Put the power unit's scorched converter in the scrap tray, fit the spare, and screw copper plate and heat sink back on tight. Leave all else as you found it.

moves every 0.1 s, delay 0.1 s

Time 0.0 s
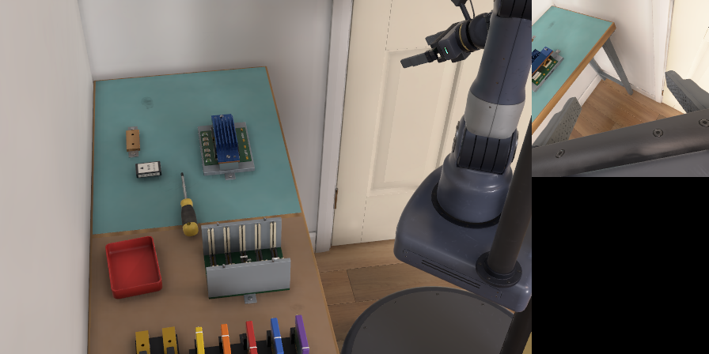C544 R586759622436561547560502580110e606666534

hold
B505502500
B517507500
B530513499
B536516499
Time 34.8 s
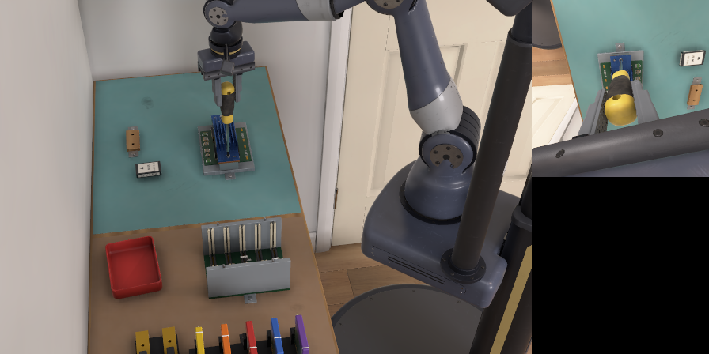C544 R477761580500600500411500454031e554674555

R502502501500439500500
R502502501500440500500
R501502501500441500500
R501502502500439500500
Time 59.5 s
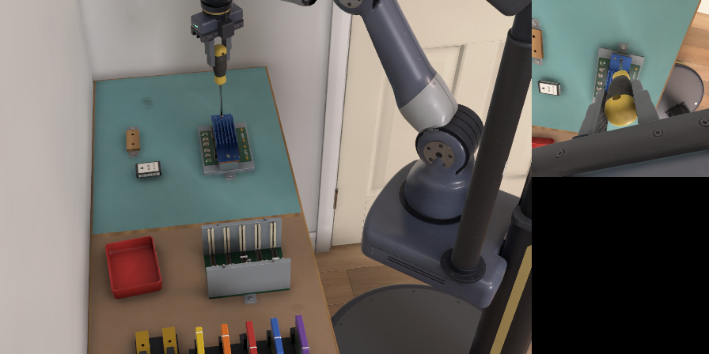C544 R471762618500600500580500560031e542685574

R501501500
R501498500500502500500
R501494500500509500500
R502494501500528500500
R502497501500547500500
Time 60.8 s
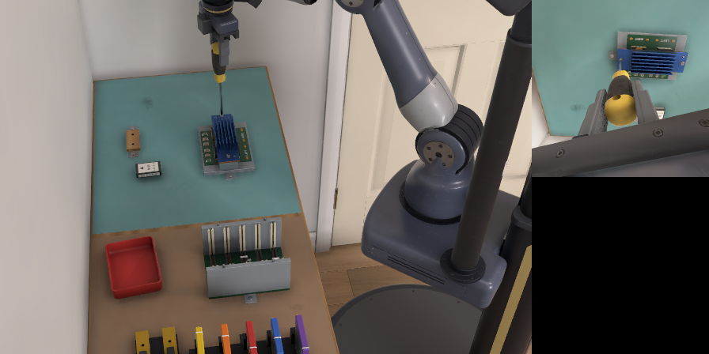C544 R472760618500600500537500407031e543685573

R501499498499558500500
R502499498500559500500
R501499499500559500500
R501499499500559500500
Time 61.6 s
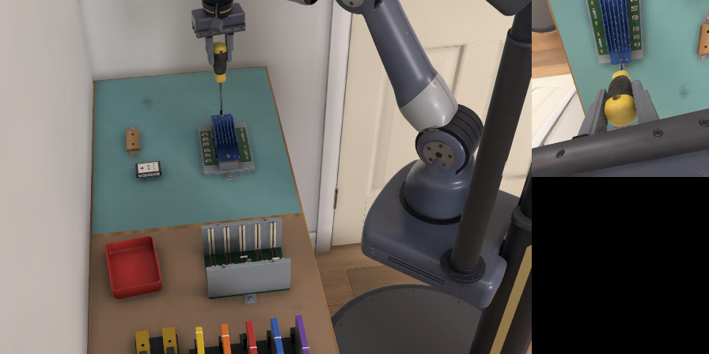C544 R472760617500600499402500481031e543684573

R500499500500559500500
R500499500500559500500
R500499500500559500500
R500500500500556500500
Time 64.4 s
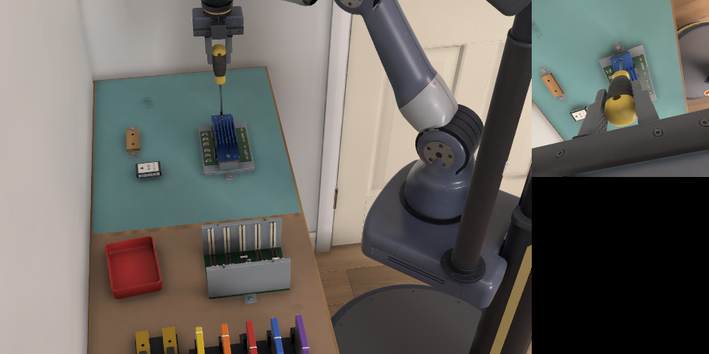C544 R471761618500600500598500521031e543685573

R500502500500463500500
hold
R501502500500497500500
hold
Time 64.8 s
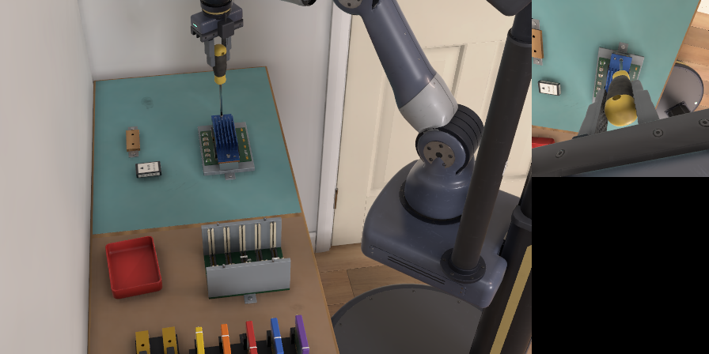C544 R471761618500600499580500560031e542685574

R501501500
R501498500500502500500
R502495500500509500500
R502494500500528500500
R502496501500548500500
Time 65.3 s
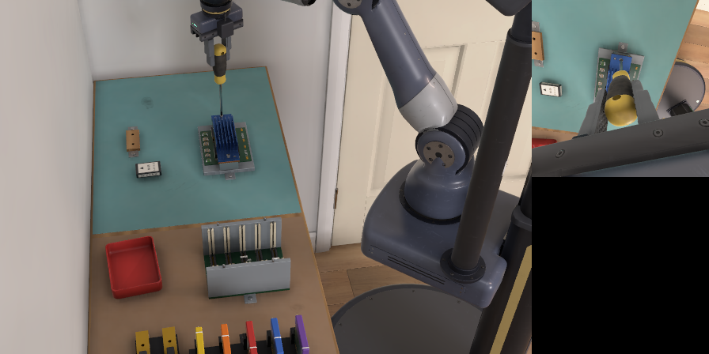C544 R471761618500600499583500555031e542685574

R502498501500557500500
R503499500500559500500
R503499500500559500500
R502499500499559500500
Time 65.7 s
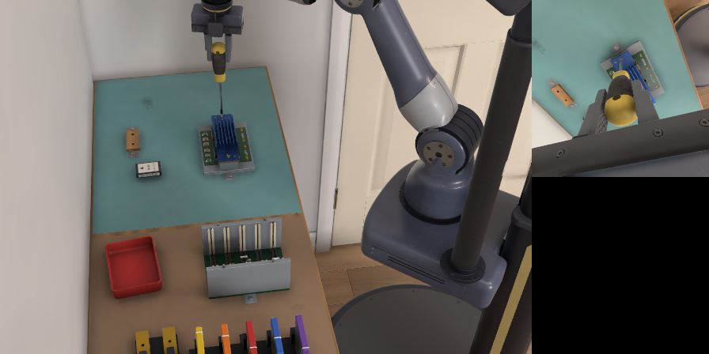C544 R472760618500600500598500480031e543685573

R502499499499558500500
R502499499499559500500
R502499499500558500500
R502499499499559500500
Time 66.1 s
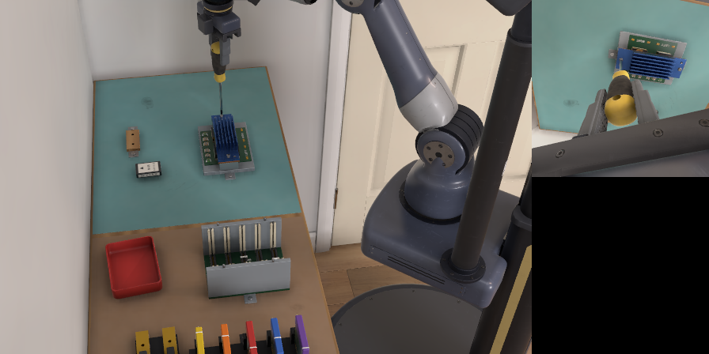C544 R472760618500600500547500412031e543684573

R502499498499559500500
R502499499499558500500
R501499499500559500500
R501499499500559500500
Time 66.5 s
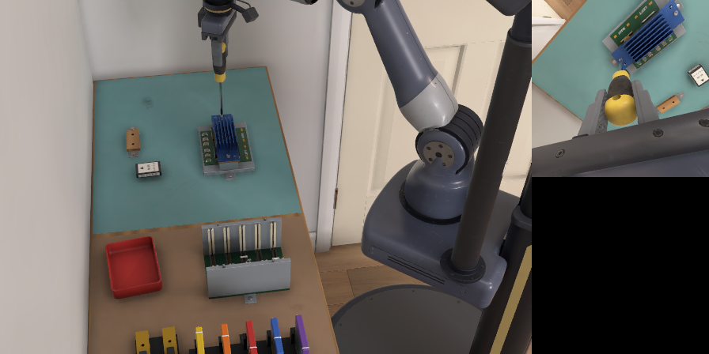C544 R472760617500600500462500407031e544684573

R500499498499559500500
R500499498499558500500
R500499499500559500500
R500499500500559500500
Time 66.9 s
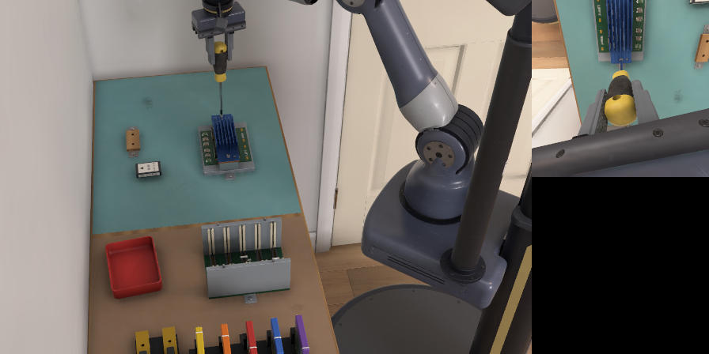C544 R472760617500600500405500470031e543684573

R500499500499559500500
R500499500499560500500
R500499500500558500500
R500500500500555500500
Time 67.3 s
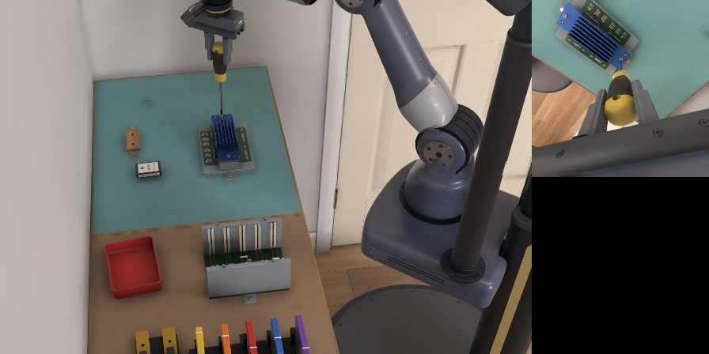C544 R471760617500600499416500555031e543685573

R500503500500535500500
R501506500500509500500
R502504499500478500500
R502503499501453500500
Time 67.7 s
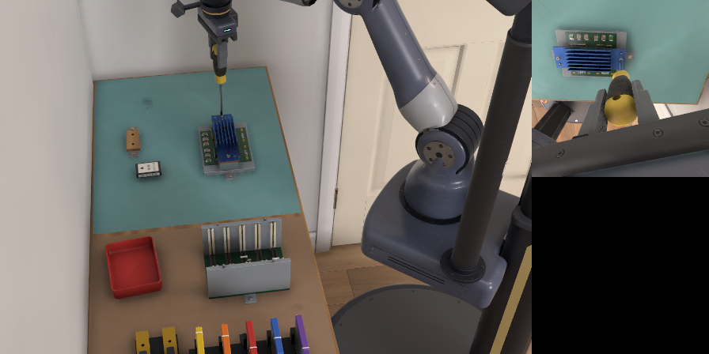C544 R471761617500600500454500589031e543685573

R502502500500442500500
R502502500500439500500
R503502500500440500500
R503502500501439500500
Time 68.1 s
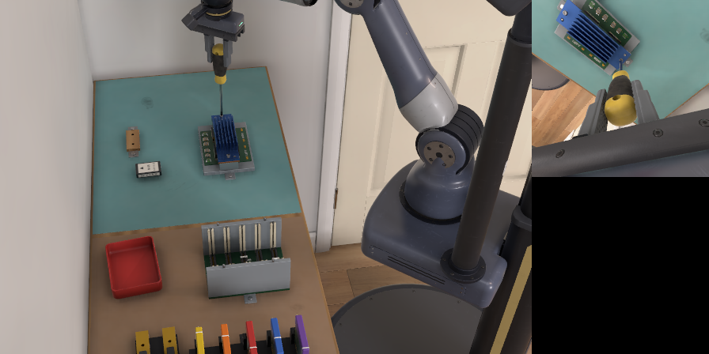C544 R472761617500600500405500531031e543685573

R502502501500439500500
R502502501500439500500
R502502501500440500500
R502502501500440500500
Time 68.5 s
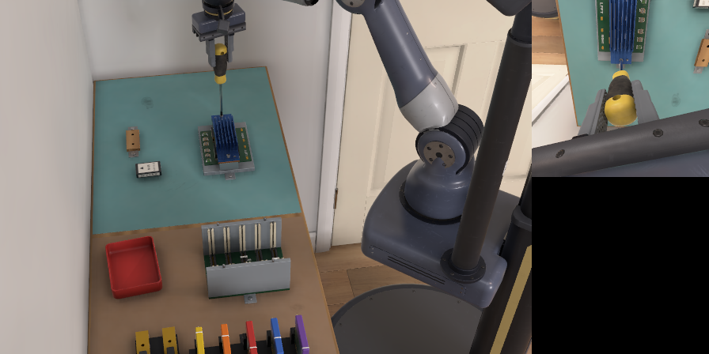C544 R472761617500600500416500445031e543684573

R501502501500439500500
R501502501501439500500
R501502501501440500500
R500502501500439500500
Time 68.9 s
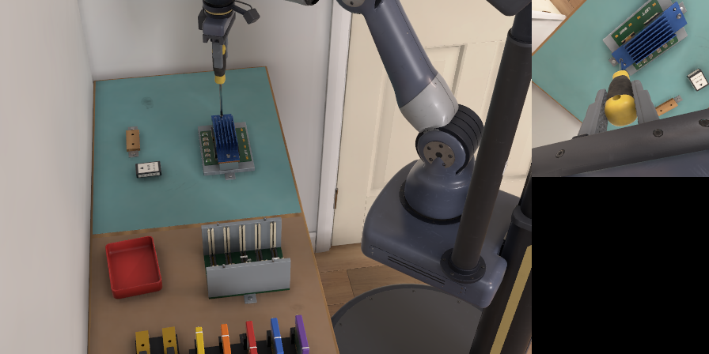C544 R472761617500600500489500401031e543684573

R500502501500439500500
R500502501501439500500
R500502500501439500500
R500502500500439500500
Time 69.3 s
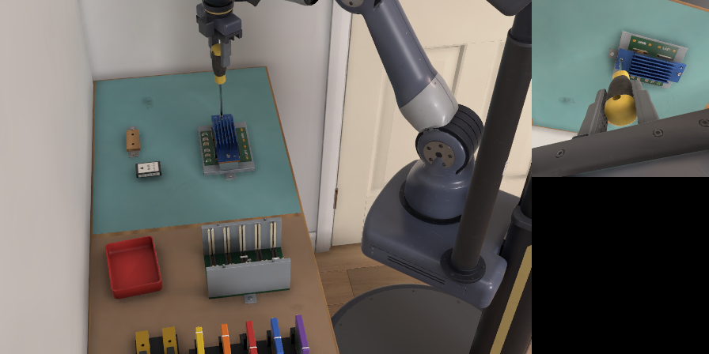C544 R472761618500600500571500429031e543685573

R500502500500439500500
R500502500501439500500
R500502499501440500500
R500502500501444500500
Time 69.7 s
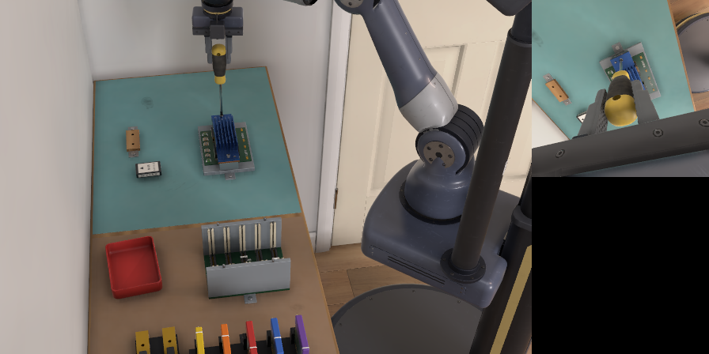C544 R471761618500600500599500511031e543685573

R500502500500464500500
R501502500500486500500
R501502500
hold
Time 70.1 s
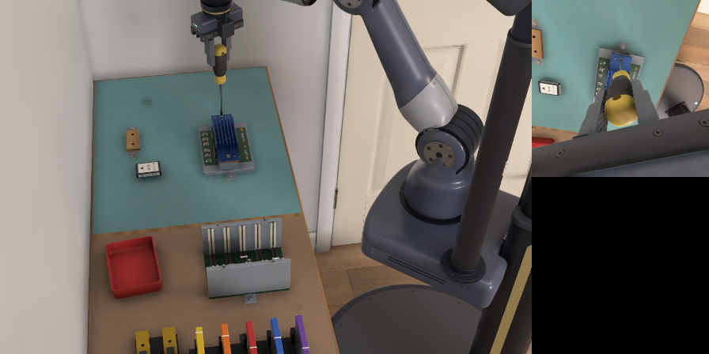C544 R471761618500600500580500560031e542685574

R501501500
R501498500500501500500
R501494500500502500500
R501494500500503500500
R502497500500508500500
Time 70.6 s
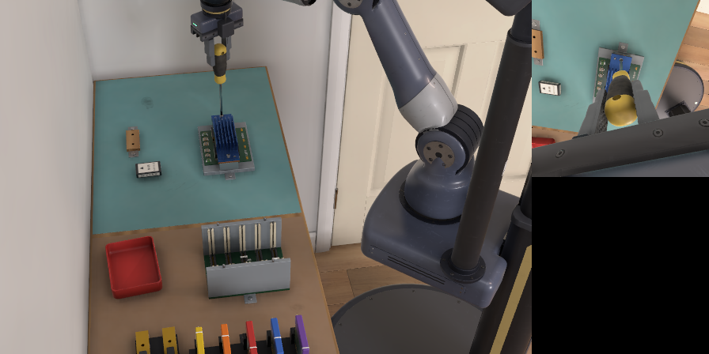C544 R471761618500600500581500559031e543685573

R502499501500527500500
R502498501500547500500
R502498500500556500500
R502499500500558500500
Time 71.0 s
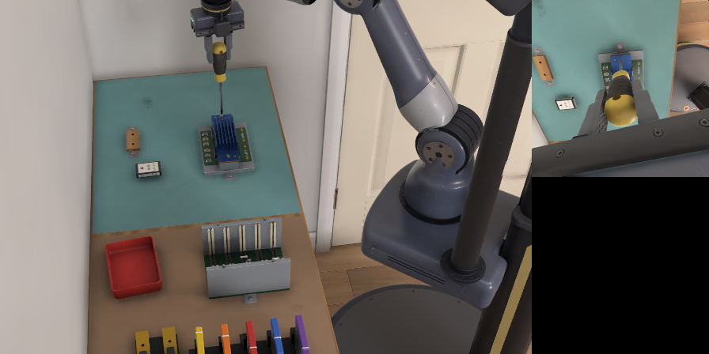C544 R471760618500600500597500524031e543685573

R502500500499558500500
R503499500499559500500
R503499499499559500500
R502499499500558500500
